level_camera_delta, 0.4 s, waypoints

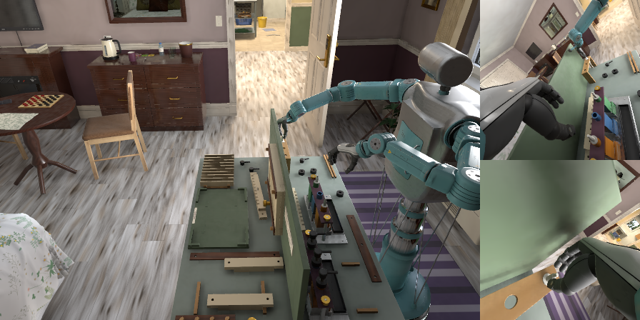R 225 893 1660, 0 100 0, -50 1 87, 26, tips 15 26 125, 21 67 126, 4 67 126. L 378 711 1063, -13 98 16, 63 21 -75, 49, tips 15 -15 124, 21 -79 125, 4 -79 125. Base. Camera 1050, -1 54 84, 100 2 0

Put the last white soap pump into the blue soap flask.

R500520500501500500501t500500500i500499500m499500500 L501500500500500500499t500499500i500500500m500500500 B500500500
